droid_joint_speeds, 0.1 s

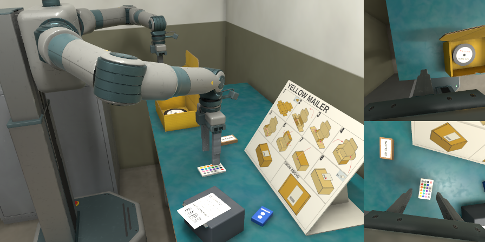R joints 88 70 -105 110 83 -74 38, 511 -445 64, 0 0 -100, 4 -100 0, 80. L joints 87 51 -92 128 86 -88 77, 477 230 143, 0 0 -100, 1 -100 0, 0. Torso joints 718. Base. Camera 232 -1268 612, 20 88 -44, 97 -24 -5

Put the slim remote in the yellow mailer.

[-0.23, -0.06, -0.05, -0.14, -0.13, 0.23, -0.03, 0.37, 0.00, 0.00, 0.00, -0.01, 0.00, 0.00, 0.00, 1.00, 0.001, 0.000, 0.000, 0.00]
